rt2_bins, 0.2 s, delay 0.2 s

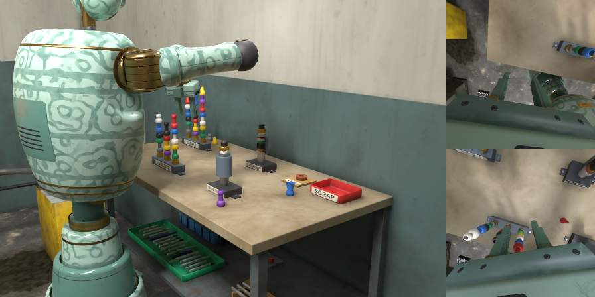R 409 -42 1060, 24 7 -97, 25 -97 -1, 44. L 349 277 1085, 0 0 -100, -26 -97 0, 44. Base. Camera -742 -1181 1347, 74 62 -25, 64 -77 -1

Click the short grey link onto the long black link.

0 133 94 120 127 133 128 154 128 128 128 128 128 128 153 128 128 128
